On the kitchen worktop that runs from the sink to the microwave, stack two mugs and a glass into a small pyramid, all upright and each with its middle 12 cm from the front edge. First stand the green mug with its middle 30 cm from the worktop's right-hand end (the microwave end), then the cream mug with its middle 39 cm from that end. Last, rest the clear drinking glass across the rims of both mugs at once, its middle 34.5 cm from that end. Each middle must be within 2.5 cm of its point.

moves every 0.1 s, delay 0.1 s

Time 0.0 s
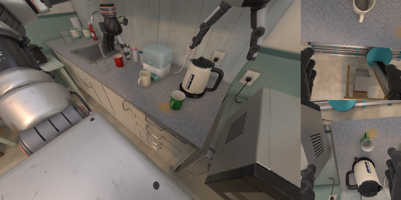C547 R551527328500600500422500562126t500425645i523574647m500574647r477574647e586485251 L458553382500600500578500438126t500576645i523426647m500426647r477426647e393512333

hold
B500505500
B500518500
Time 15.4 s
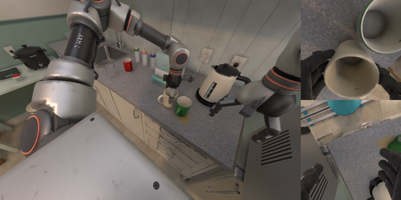C547 R567570292500600500440500580103t500438645i523560647m500559646r477560647e613486225 L529603355500600500486500401071t500546645i523464646m500457647r477463646e454509358

L500505499
L500510499
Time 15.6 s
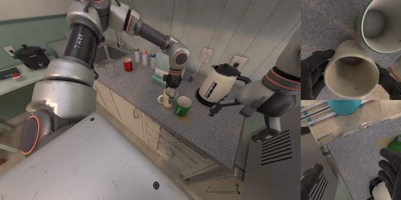C547 R567570292500600500440500580103t500438645i523560647m500559646r477560647e613486225 L529603355500600500486500401071t500546645i523464646m500457647r477463646e454509358

L500509500
L500506501
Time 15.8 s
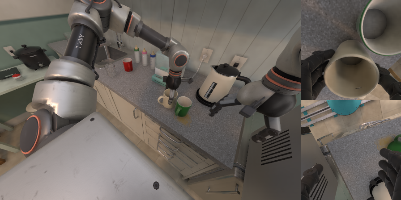C547 R567570292500600500440500580103t500438645i523560647m500559646r477560647e613486225 L529606355500600500486500401071t500546645i523464646m500457647r477463646e455510358

hold
hold
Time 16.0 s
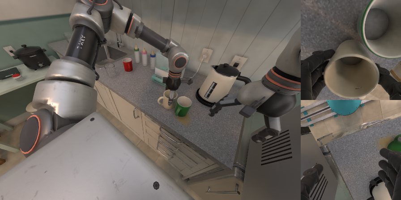C547 R567570292500600500440500580103t500438645i523560647m500559646r477560647e613486225 L529607355500600500486500401071t500546645i523464646m500457647r477463646e455511358

L499501500t500481498i500510499m500513499r500510499
Lt500493500i500503500m500504500r500504500
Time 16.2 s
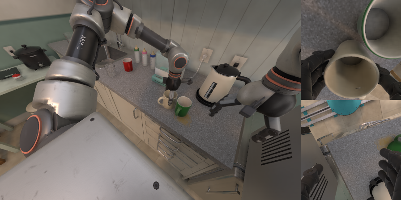C547 R567570292500600500440500580103t500438645i523560647m500559646r477560647e613486225 L529607355500600500486500401071t500546645i523463646m500457647r477463647e455511359

Lt500501500i500499500m500499500r500499500
Lt500501500i500499500m500499500r500499500
Lt500502500i500498500m500498500r500498500
Lt500502500i500498500m500498500r500498500
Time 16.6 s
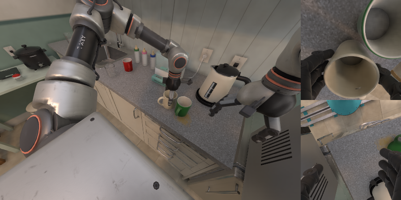C547 R567570292500600500440500580103t500438645i523560647m500559646r477560647e613486225 L529607355500600500486500401076t500549645i523461647m500455647r477461647e455511359

L500500500t500505500i500493500m500494500r500493500
Lt500507500i500487500m500493500r500488500
Lt500505500i500489500m500496500
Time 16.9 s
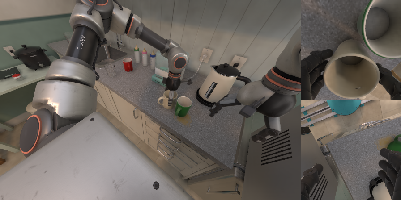C547 R567570292500600500440500580103t500438645i523560647m500559646r477560647e613486225 L529607355500600500486500401083t500552645i523455647m500451647r477455647e455511359

Lt500501500i500494500
hold
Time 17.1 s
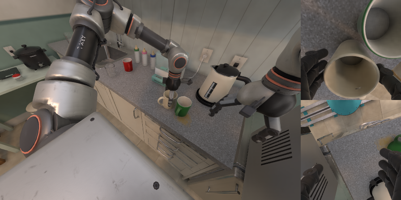C547 R567570292500600500440500580103t500438645i523560647m500559646r477560647e613486225 L529607355500600500486500401086t500553645i523449647m500449647r477449647e455511359

hold
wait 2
L500490500t500504500i500495500m500495500r500496500
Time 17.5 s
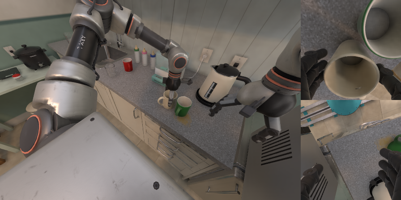C547 R567570292500600500440500580103t500438645i523560647m500559646r477560647e613486225 L529607355500600500486500401086t500553645i523449647m500449647r477449647e455511359

L500477500t500509500i500491500m500491500r500491500
L498462501
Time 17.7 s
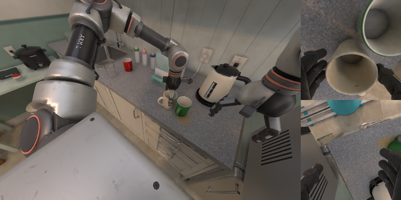C547 R567570292500600500440500580103t500438645i523560647m500559646r477560647e613486225 L529602355500600500486500401093t500556645i523445647m500445647r477446647e453509357

L495454503500499500500t500506500
L482460513500497500500
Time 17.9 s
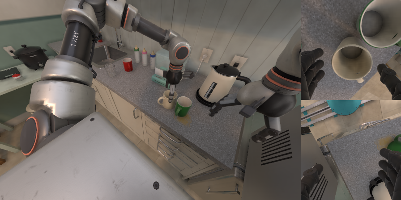C547 R567570292500600500440500580103t500438645i523560647m500559646r477560647e613486225 L528592356500600500486501401102t500561645i523441647m500441647r477441647e449505355

L468472523499496500500i500499500
L460485530499496500500e457509499
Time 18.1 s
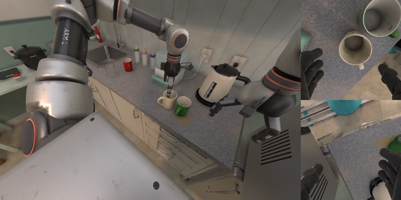C547 R567570292500600500440500580103t500438645i523560647m500559646r477560647e613486225 L521585361501600500489500401102t500561645i523441647m500441647r477441647e441504354

L457494533500496501500e459514500
L456500534500496501500
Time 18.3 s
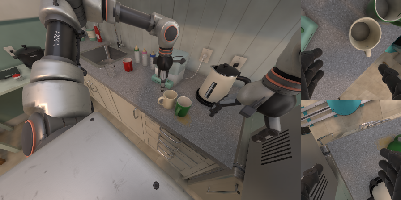C547 R567570292500600500440500580103t500438645i523560647m500559646r477560647e614486225 L512584367501600500492500400103t500561645i523440647m500441647r477441647e432508354

L457501533500495501500
L456501532500494501500
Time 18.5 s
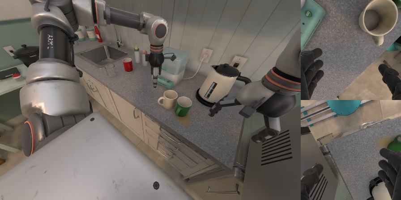C547 R567570292500600500440500580103t500438645i523560647m500559646r477560647e614486225 L502584374501600499496499400103t500562645i523440647m500441647r477441647e423511353

L456501533501495501500
L456502533501495501500
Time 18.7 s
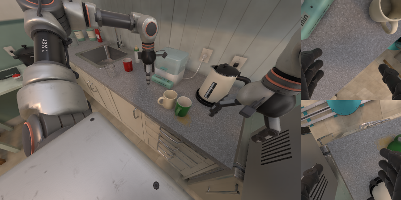C547 R567570292500600500440500580103t500438645i523560647m500559646r477560647e614486225 L492584382501600500500500400103t500562645i523440647m500441647r477440647e415515352

L456502533500494501500
L456502533500494501500
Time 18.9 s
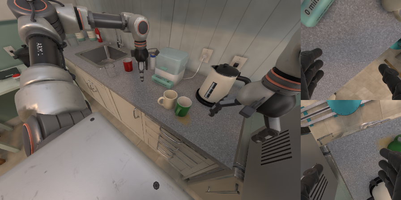C547 R567570292500600500440500580103t500438645i523560647m500559646r477560647e614486225 L483584388501600499504499400103t500562645i523440647m500441647r477440647e409518350

L456501533501494501500e479518495
L456501533501494501500e482517495
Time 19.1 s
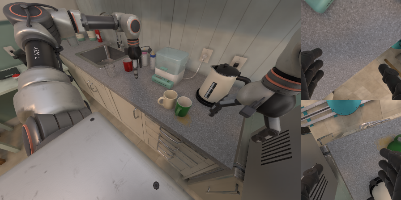C547 R567570292500600500440500580103t500438645i523560647m500559646r477560647e614486225 L473584395501600499509499400103t500562645i523440647m500441647r477440647e404522349

L456502534501494501500e486514496
L456502534501495501500e489513497
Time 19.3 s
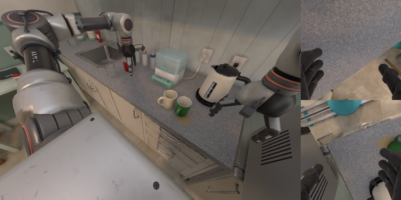C547 R567570292500600500440500580103t500438645i523560647m500559646r477560647e614486225 L463585402501600499513499401103t500562645i523440647m500441647r477440647e401526348

L456501533501495501500
L456501533501495502500
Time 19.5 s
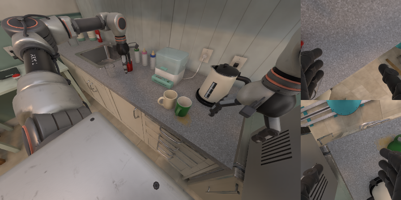C547 R567570292500600500440500580103t500438645i523560647m500559646r477560647e614486225 L454585409501600500517499401103t500562645i523440647m500441647r477440647e399528347

L456501533500495502500
L456502533500495501500
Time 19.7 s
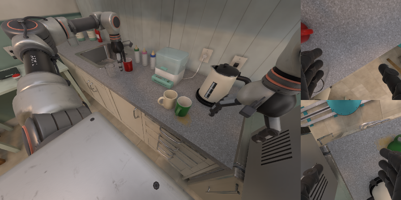C547 R567570292500600500440500580103t500438645i523560647m500559646r477560647e614486225 L444585416501600499520499402103t500562645i523440647m500441647r477440647e399529347

L456502534501495501500
L456503534501495501500
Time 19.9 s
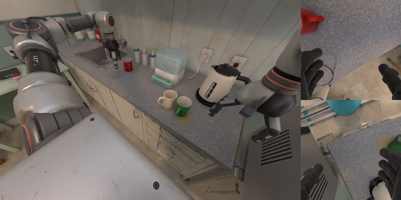C547 R567570292500600500440500580103t500438645i523560647m500559646r477560647e613486225 L434585423501600499524499403103t500562645i523440647m500441647r477440647e400529348

L458505531501496501500
L468509524
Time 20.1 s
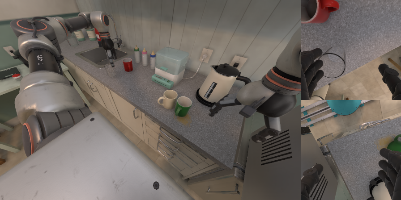C547 R567570292500600500440500580103t500438645i523560647m500559646r477560647e613486225 L425586430501600499527498404103t500562645i523440647m500441647r477440647e403530350

L479510517502498502500
L490506509
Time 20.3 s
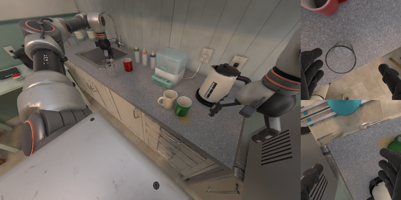C547 R567570292500600500440500580103t500438645i523560647m500559646r477560647e613486225 L420589433501600499528499404103t500562645i523440647m500441647r477440647e405531352

L497502503501500501500
hold
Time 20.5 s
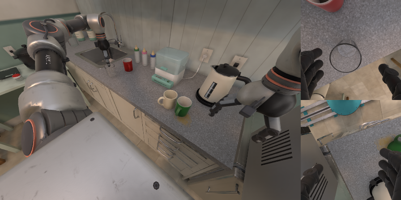C547 R567570292500600500440500580103t500438645i523560647m500559646r477560647e613486225 L419589434500600500529500404103t500562645i523440647m500441647r477440647e405531352

hold
L496508505
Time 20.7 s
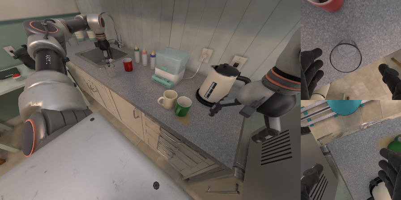C547 R567570292500600500440500580103t500438645i523560647m500559646r477560647e613486225 L419589434500600500528500404103t500562645i523440647m500441647r477440647e405531352

L492517508t500496500i500502500m500502500r500502500
L494528507t500491500i500508500m500508500r500508500
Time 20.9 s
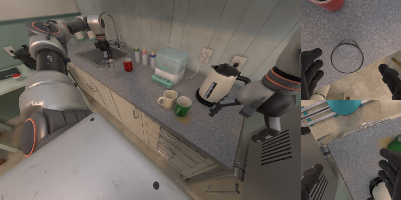C547 R567570292500600500440500580103t500438645i523560647m500559646r477560647e613486225 L418593436500600500528500404102t500561645i523441647m500441647r477441647e407533354

L497536503t500492500i500501500m500501500r500501500
L499533501t500495500i500501500m500501500r500501500
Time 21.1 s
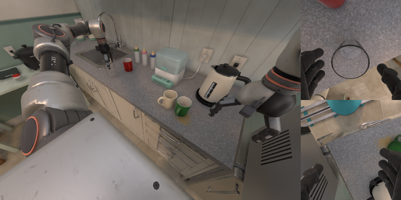C547 R567570292500600500440500580103t500438645i523560647m500559646r477560647e613486225 L417600437500600500528500404093t500555645i523445647m500445647r477445647e407535354

L500525500t500503500i500502500m500502500r500502500
L500513500t500501500i500504500m500504500r500504500
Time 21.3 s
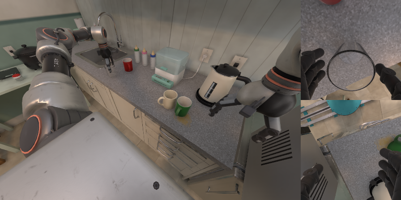C547 R567570292500600500440500580103t500438645i523560647m500559646r477560647e614486225 L417606437500600500528500404093t500555645i523444647m500444647r477444647e407538355

L500504500t500498500i500504500m500504500r500504500
Lt500496500i500504500m500504500r500505500
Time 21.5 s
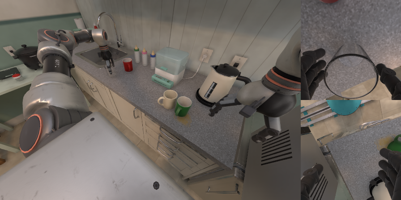C547 R567570292500600500440500580103t500438645i523560647m500559646r477560647e613486225 L417607437500600500528500404091t500556645i523447647m500447647r477447647e407538355

Lt500494500i500507500m500507500r500507500
Lt500490500i500511500m500511500r500511500
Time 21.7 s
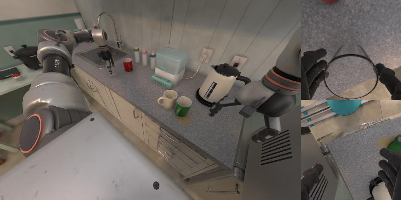C547 R567570292500600500440500580103t500438645i523560647m500559646r477560647e613486225 L417607437500600500528500404085t500553645i523450647m500450647r477450647e407538355

Lt500491500i500511500m500512500r500512500
Lt500492500i500510500m500510500r500510500
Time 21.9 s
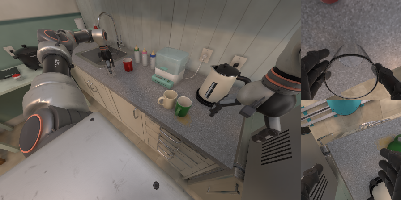C547 R567570292500600500440500580103t500438645i523560647m500559646r477560647e613486225 L417607437500600500528500404073t500547645i523457647m500456647r477457647e407538355

Lt500494500i500505500m500499500r500505500
Lt500503500i500501500m500501500r500501500
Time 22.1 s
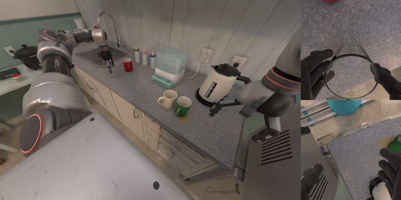C547 R567570292500600500440500580103t500438645i523560647m500559646r477560647e613486225 L417607437500600500528500404072t500546645i523461647m500456647r477461647e407538355

Lt500496500i500502500m500505500r500503500
Lt500489499i500506499m500510499r500507499
Lt500484499i500508499m500511499r500508499
Li500506499
Lt500482498i500508499m500514499r500511499
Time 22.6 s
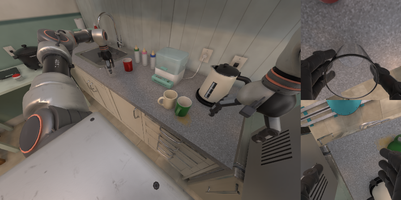C547 R567570292500600500440500580103t500438645i523560647m500559646r477560647e613486225 L417607437500600500528500404069t500545645i523465646m500458647r477463647e407538355

Lt500482498
Li500508499
L500498500
L501491499
L504482497
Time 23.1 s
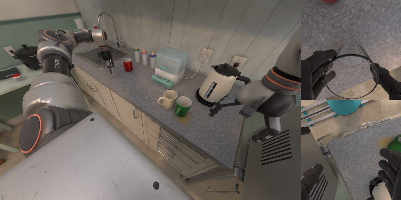C547 R567570292500600500440500580103t500438645i523560647m500559646r477560647e613486225 L417607437500600500528500404069t500545645i523465646m500458647r477463647e407537354

L514473490500499500500e492491494
L524469481500498500500
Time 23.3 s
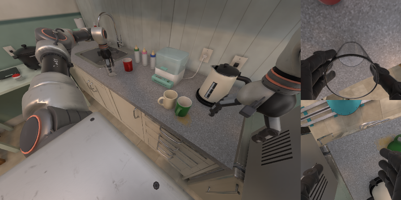C547 R567570292500600500440500580103t500438645i523560647m500559646r477560647e614486225 L418603436500600500529500404069t500545645i523465646m500458647r477463647e405535353

L534473474500497500500
L540480470499497500500
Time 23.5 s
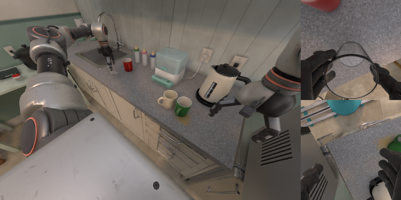C547 R567570292500600500440500580103t500438645i523560647m500559646r477560647e614486225 L424596431500600501530501405069t500545645i523465646m500458647r477463647e401533350

L543486468499497500500
L544490467499496499500
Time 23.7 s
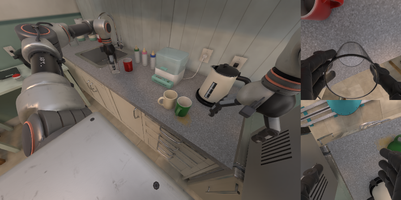C547 R567570292500600500440500580103t500438645i523560647m500559646r477560647e614486225 L434593425499600501533501405069t500545645i523465646m500458647r477463647e399531348

L544490467499496499500
L543490466499496499500
